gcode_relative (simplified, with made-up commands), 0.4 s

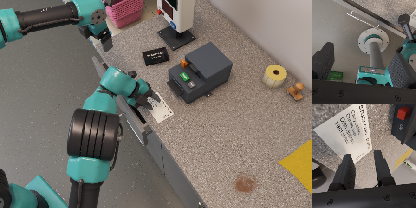R 638 51 50, 40 -52 -75, 79 -22 57, 34. L 622 286 251, 0 0 -100, 0 -100 0, 94. Camera 254 -388 1001, 35 38 -86, 67 -74 -6

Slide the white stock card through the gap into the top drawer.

T1 G91 G1 X26.0 Y-25.2 Z7.1 A5.4 B-0.8 C3.8 S34.8
T2 G91 G1 X0.1 Y-0.2 Z0.0
